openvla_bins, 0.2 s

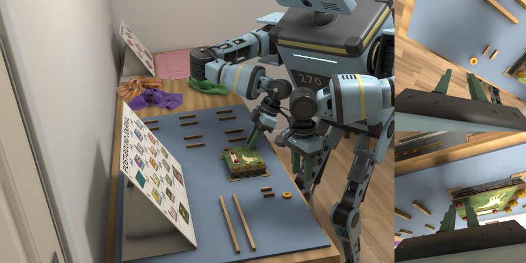R 185 39 1488, -41 85 33, 14 42 -90, 22. L 289 115 1194, 9 90 44, -42 -36 83, 41. Base. Camera 763, -9 -89 -44

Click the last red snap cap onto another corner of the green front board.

128 126 127 128 128 128 52 128 128 128 128 128 128 94 128 128 128
